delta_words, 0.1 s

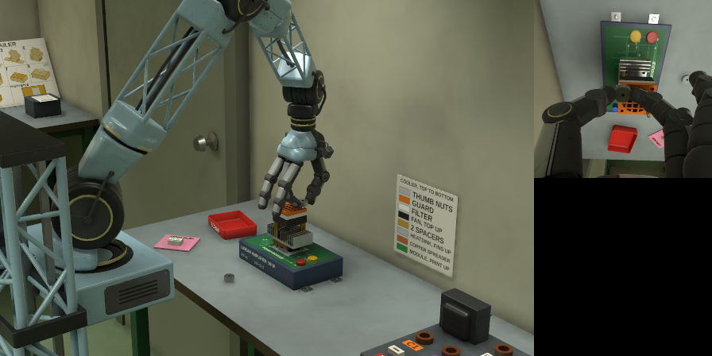R 84 710 1976, 0 100 0, -83 0 -56, 18, tips 0 -22 175, 30 97 175, 0 19 177, -30 97 175. Camera 896, 0 32 95, 100 0 0

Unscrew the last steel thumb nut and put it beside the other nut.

R up 2 tipaway 0 close 14t500517493i500497501m500475489r500500500
